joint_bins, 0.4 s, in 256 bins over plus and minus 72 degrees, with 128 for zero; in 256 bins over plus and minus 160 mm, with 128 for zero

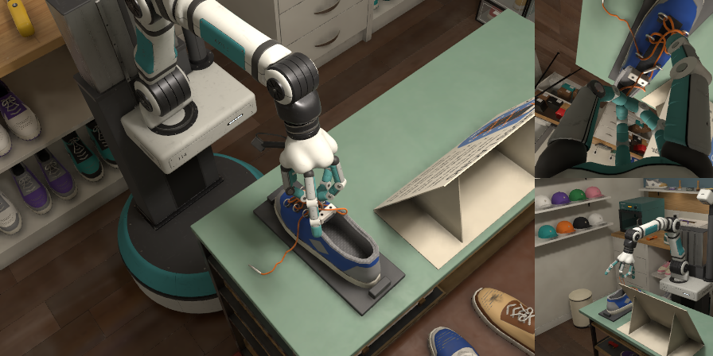R joints -2 10 82 -7 69 -61, 649 -10 199, 34 -10 -94, 43 90 6, 0, tips 0 -6 135, 89 -29 145, 4 4 136, -7 4 134, -89 -29 145. Torso joints 455. Base. Camera 1087 -420 1114, -48 33 -81, 66 75 -8

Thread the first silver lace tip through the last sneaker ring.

128 128 128 128 128 128 0 128 128 128 128 128 128 128 128 128 128 128 128 128 128 128 128 128 128 128
